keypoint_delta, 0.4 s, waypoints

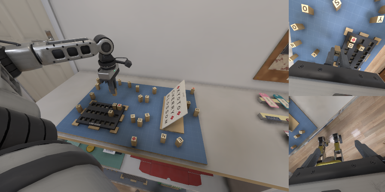R 286 168 11, 0 100 0, 80 0 -60, 110. L -150 331 440, 1 100 1, -15 1 -99, 17. Base. Head 37 40. Camera 432, 0 65 76, 100 0 0

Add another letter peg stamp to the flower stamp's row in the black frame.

R500500500 L483515454501499515498499481 B500500500
